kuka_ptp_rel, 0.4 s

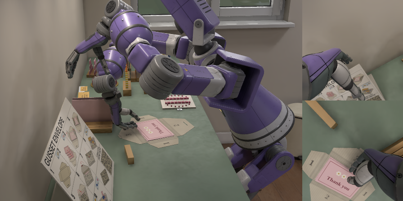R joints 135 29 -121 103 114 -80 48, 362 -115 53, -85 -25 -47, 46 11 -88, 13, tips 15 33 124, 20 61 126, 4 61 125, -13 61 122. L joints 140 39 -68 105 77 -102 62, 529 119 354, 0 0 -100, -100 0 0, 96, tips 15 12 123, 21 -106 124, 4 -106 125, -13 -107 122. Torso joints 320. Base. Camera 478 1321 730, -12 -92 -37, -99 13 -1

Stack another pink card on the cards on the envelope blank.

R: PTP_REL {A1 5.55, A2 4.32, A3 4.75, A4 0.91, A5 -0.67, A6 -1.44, A7 -13.23}
R: GRIP(13.9)
